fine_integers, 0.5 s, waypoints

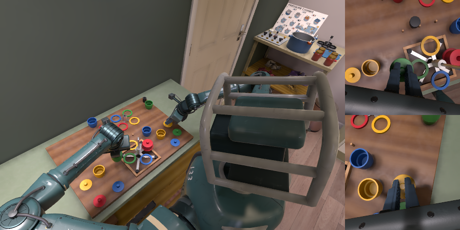R 475 -237 73, 46 21 -86, 40 -92 -1, 11. L 458 90 137, 30 -17 -94, -51 -86 -1, 11. Base. Camera 5 315 849, 44 -55 -71, -71 -70 9
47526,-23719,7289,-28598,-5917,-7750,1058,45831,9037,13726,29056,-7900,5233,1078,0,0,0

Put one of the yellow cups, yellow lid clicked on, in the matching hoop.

45154,-19729,10080,-26553,-10369,-7267,0,43465,4608,14076,29019,-7884,5217,39,4,7,0
